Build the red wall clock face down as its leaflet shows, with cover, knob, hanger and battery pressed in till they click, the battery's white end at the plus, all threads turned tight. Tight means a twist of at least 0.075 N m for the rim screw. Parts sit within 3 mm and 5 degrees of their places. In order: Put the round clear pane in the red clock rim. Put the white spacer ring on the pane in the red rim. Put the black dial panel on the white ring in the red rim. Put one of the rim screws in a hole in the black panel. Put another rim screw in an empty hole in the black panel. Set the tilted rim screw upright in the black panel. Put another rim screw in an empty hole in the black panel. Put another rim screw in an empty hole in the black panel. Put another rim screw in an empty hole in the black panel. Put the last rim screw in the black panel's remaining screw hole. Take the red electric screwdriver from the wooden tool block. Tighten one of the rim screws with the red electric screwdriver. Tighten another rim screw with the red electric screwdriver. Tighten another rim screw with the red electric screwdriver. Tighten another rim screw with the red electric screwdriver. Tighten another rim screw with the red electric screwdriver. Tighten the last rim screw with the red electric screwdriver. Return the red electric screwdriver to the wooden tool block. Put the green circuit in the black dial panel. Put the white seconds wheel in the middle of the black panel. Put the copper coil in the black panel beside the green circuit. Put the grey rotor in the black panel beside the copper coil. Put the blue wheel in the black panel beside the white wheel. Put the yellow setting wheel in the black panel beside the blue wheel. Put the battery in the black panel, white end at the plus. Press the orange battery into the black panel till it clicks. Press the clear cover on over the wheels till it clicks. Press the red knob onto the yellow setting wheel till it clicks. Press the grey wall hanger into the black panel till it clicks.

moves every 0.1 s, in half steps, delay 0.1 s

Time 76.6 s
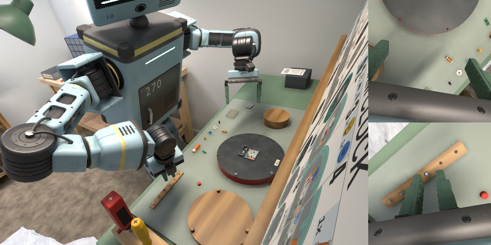C535 R461652385489597521589500547019e408566337 L541622444491594468401495514109e565586534

Re494512501
R502502499
hold
hold
R500506500
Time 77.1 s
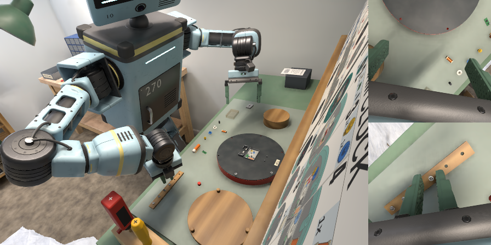C535 R459654385488597522589501545019e406569337 L541622444491594468401495514109e565586534

R500510500
R498518501501500497500
R499522503
R498520501
R500514500
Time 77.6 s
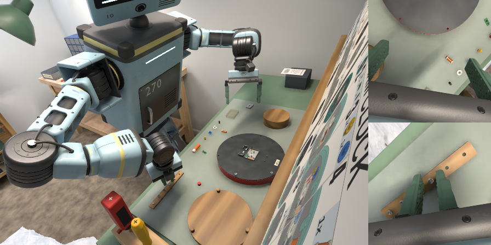C535 R459658385489597522589500545019e406570337 L541622444491594468401495514109e565586534

R500508500
hold
hold
R500500500500500500496
hold
